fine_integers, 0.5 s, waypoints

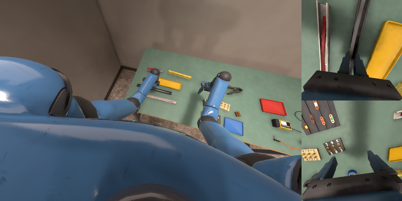R 579 -299 130, 0 0 -100, 0 100 0, 94. L 562 134 28, 0 0 -100, 100 3 0, 17. Camera 86 17 867, 38 12 -92, 30 -95 0
57913,-29933,13010,-1,-31412,2,9400,56158,13355,2835,21853,22524,45,1700

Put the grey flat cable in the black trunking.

57907,-29928,13010,-1,-31414,2,9400,55938,13529,3522,21842,22512,47,1598
